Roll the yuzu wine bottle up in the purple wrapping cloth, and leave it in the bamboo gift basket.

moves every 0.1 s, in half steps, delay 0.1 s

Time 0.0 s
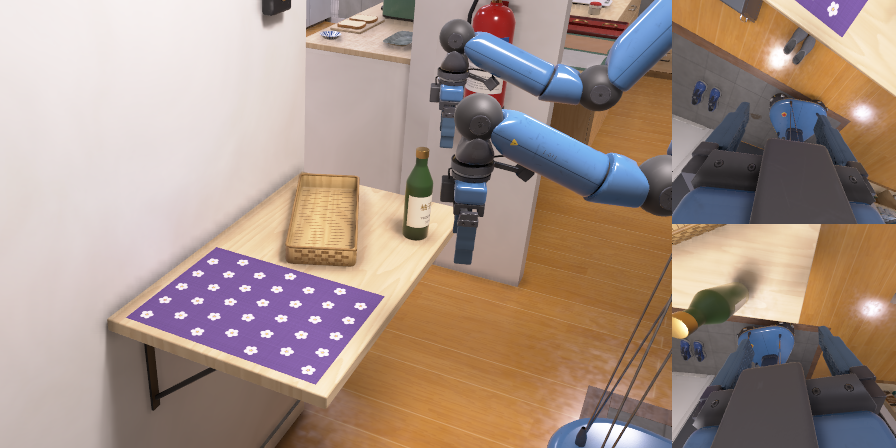C528 R568660656500600500511500599094e643622638 L559660531500600500511500599094e635625524

hold
R499506493500500509500
R498516481501498522500
R496528470502496538500
R497536459504496554500 L503498499
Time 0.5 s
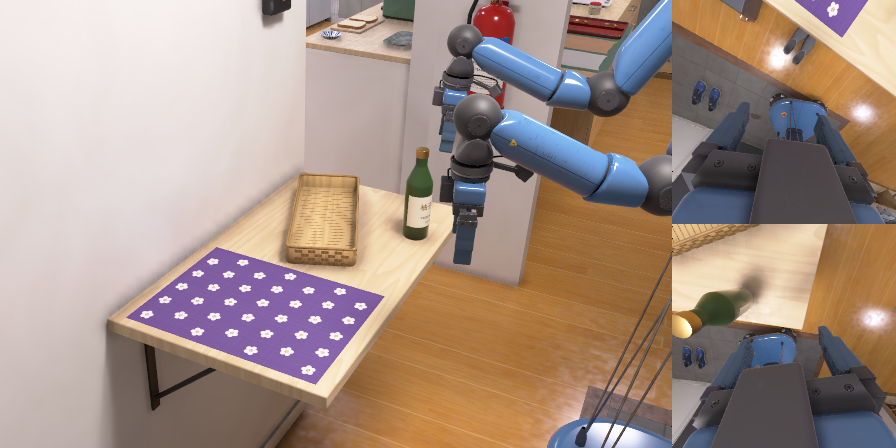C528 R567663653488599500510501600094e647624637 L559661531500600500511500599094e635625524

R496538452503496561500
R496536452504496563500
R496536452504494563500
R496534452502494563500
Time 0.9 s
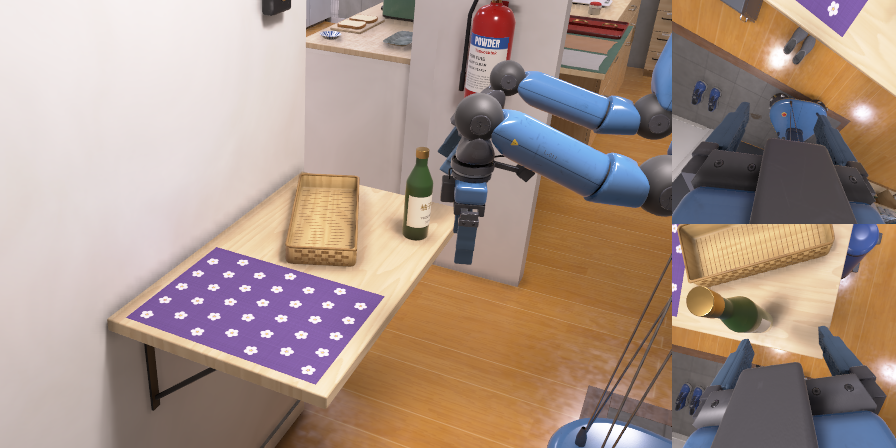C528 R566672643446584502506501600094e673634630 L560660531500600500511500599094e635625524

R495532454503496561500
R498532455504496559500
R501528459504496554500
R502522466502496545500
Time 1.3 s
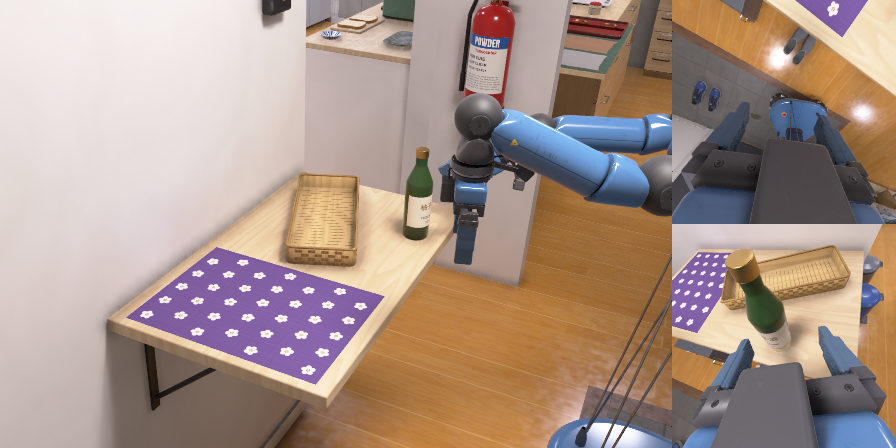C528 R565679633415552502502500600094e693635627 L559660531500600500511500599094e636625524

R503514473500496533500
R502506486
R500502496500500504500
hold
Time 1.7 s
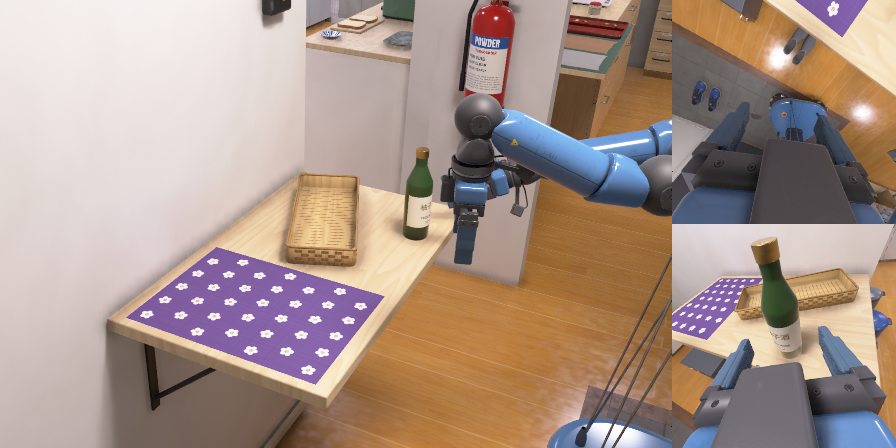C528 R566681628406534501501500600094e697635628 L559660531500600500511500599094e636625524

hold
hold
R480508500
R458518501
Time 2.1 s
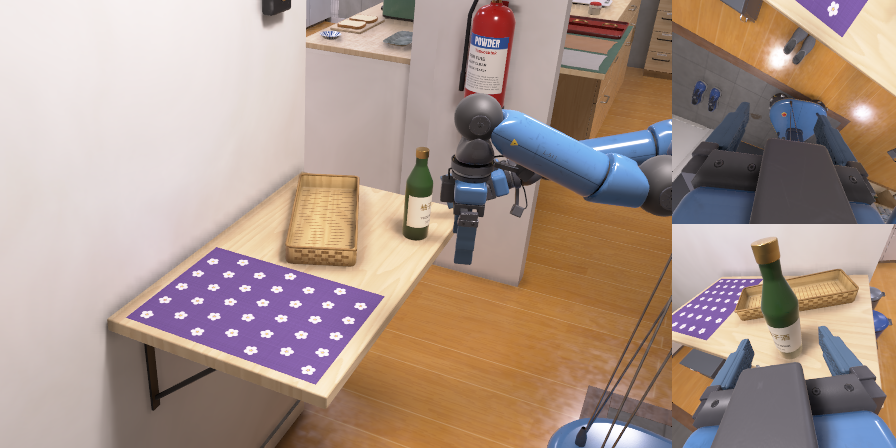C528 R565682628406534501501500600094e696635628 L559660531500600500511500599094e636625524

R442522502
R437526502
R444524503
R454518503
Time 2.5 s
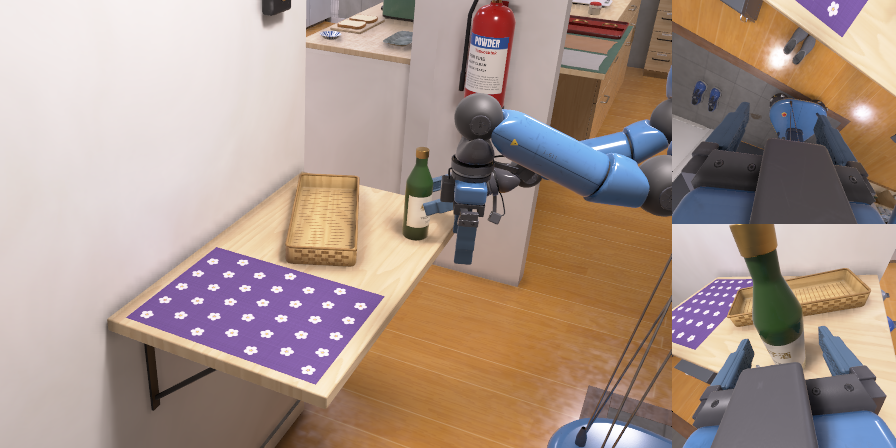C528 R552687629406534501501500600094e683635628 L559661531500600500511500599094e636625524

R475510502
hold
hold
R502498501500500500460
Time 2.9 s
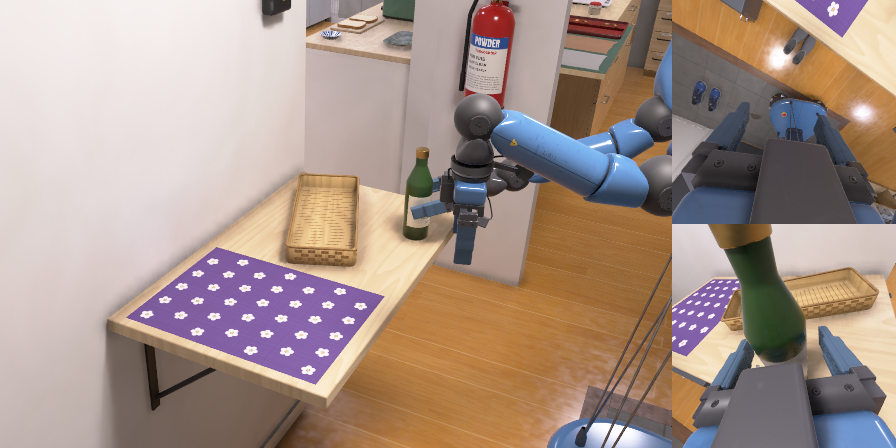C528 R547689629406534501501500600094e675634628 L559661531500600500511500599094e636625524

R500500500500500500460
R500500500500500500460
hold
R500500500500500500460
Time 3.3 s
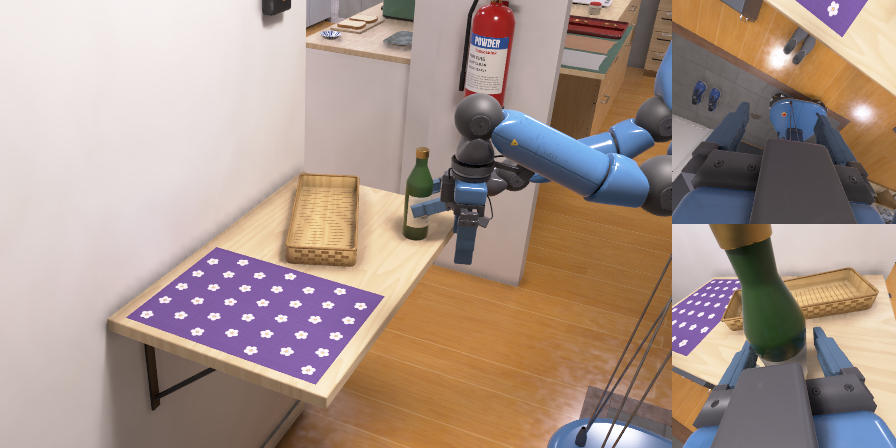C528 R547689629406534501501500600073e675634628 L559661531500600500511500599094e636625524

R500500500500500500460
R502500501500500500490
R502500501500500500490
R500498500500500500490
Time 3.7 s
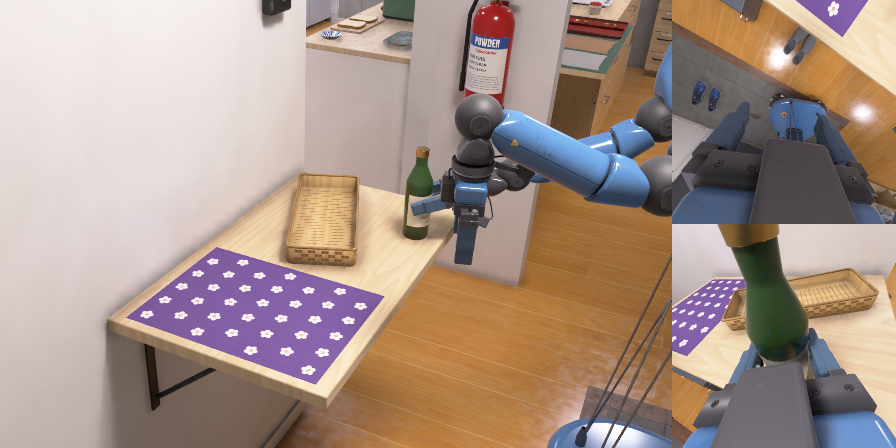C528 R547689629406534501501500600062e675634628 L559660531500600500511500599094e636625524

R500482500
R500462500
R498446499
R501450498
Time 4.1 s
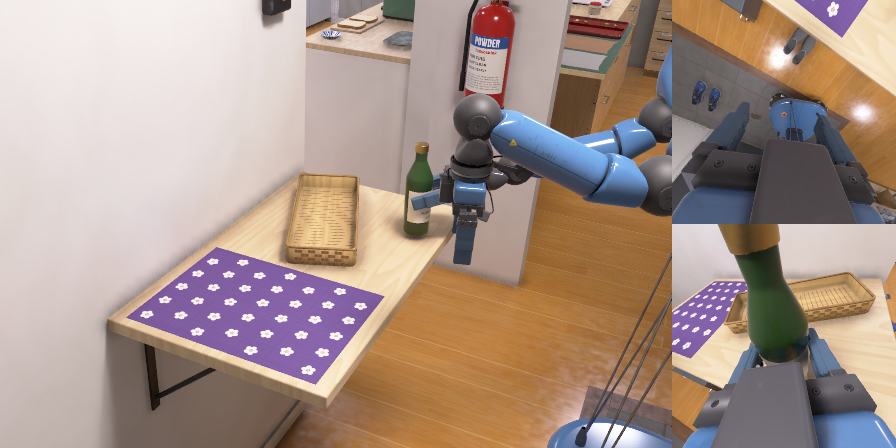C528 R547683629406534501501500600063e677634628 L559661531500600500511500599094e635625524

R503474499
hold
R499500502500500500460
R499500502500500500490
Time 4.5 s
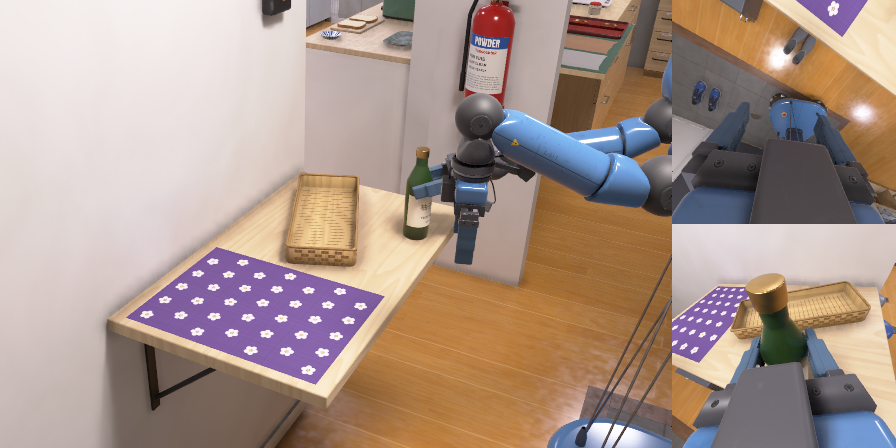C528 R548679629406534501501500600059e679635628 L560660531500600500511500599094e636625524

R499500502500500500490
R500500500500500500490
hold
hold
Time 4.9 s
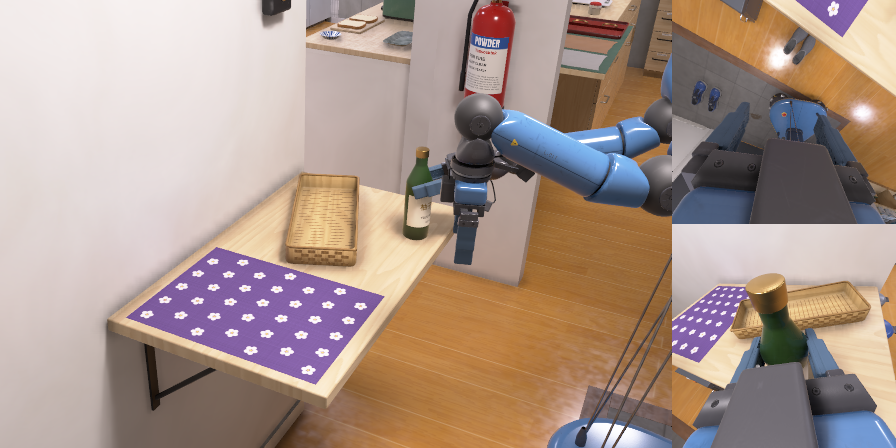C528 R548679629406534501501500600059e679635628 L559660531500600500511500599094e636625524

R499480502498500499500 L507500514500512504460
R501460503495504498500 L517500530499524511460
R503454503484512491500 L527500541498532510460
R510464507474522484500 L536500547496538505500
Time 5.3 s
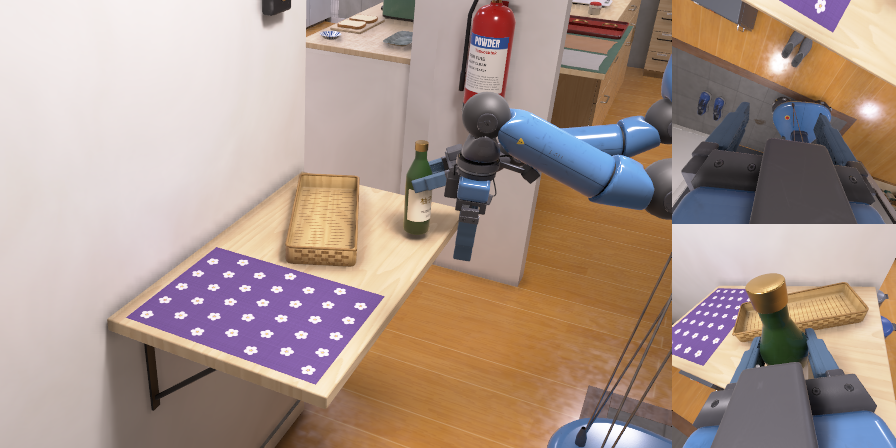C528 R547674629407537502503503600059e680635628 L562661536495600500524501597094e639627525

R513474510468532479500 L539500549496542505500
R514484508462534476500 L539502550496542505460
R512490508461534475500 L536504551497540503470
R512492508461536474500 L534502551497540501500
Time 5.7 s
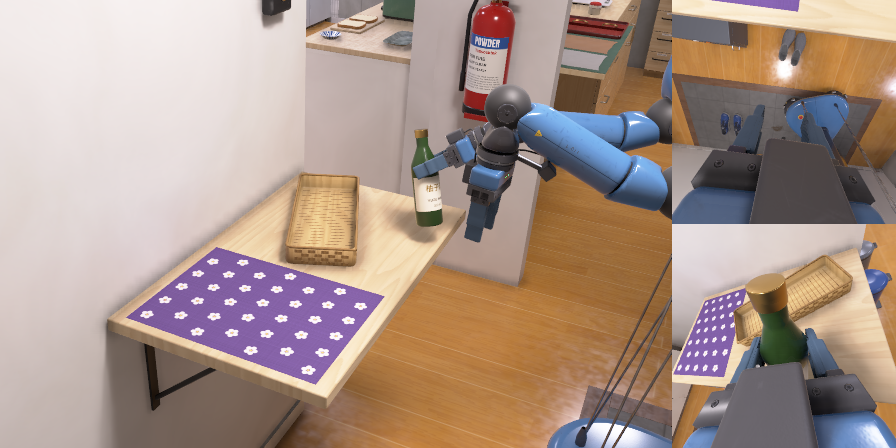C528 R551670631417555510529526592059e680635627 L570661547491600498553506585054e647630528

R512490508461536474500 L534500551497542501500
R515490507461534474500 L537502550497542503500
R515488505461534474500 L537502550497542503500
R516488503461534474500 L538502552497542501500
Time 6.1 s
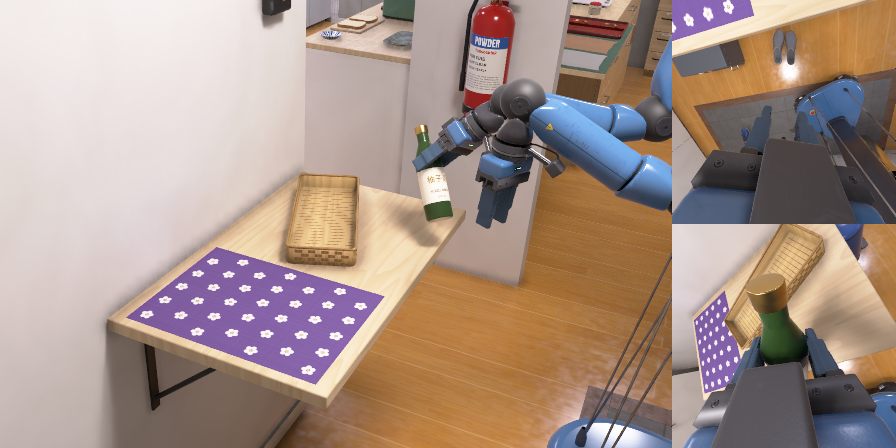C528 R553669633434574512558541570059e673634627 L577662558489599498577509564036e652631530

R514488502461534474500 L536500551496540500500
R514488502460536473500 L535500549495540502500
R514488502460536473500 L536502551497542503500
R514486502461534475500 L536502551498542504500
